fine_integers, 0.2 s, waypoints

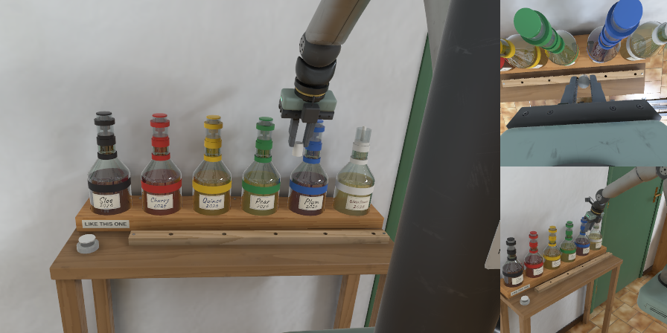R 575 44 995, 34 -1 -94, -2 -100 0, 22. Base. Camera -205 273 1228, 92 -14 -35, -13 -99 6
57504,4390,99490,30910,-347,5422,2231,0,0,0

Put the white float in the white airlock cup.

58387,-210,101691,30888,-364,5394,1919,-1,-14,0
